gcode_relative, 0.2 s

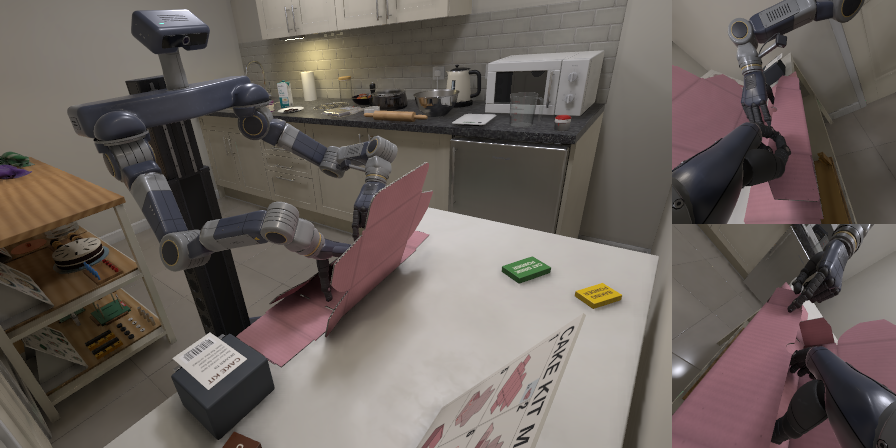R 630 -38 17, 27 0 -96, 7 100 2, 88, tips 16 -5 124, 22 98 125, 4 98 125, -12 99 122, -28 98 106. L 555 148 48, 4 -13 -99, -29 95 -14, 0, tips 32 -77 95, 21 -99 125, 5 -41 64, -10 -38 58, -22 -37 54. Base. Camera 1133 -572 546, -62 65 -45, 76 65 -11

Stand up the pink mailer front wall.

T1 G91 G1 X0.0 Y0.4 Z0.4 A0.0 B0.0 C0.0 S73.8
T1 M100 (thumb) -0.8 0.7 0.9
T2 G91 G1 X-21.4 Y4.8 Z3.0 A-2.9 B-0.9 C-4.5 S0.0
T2 M100 (index) -1.1 0.8 0.6
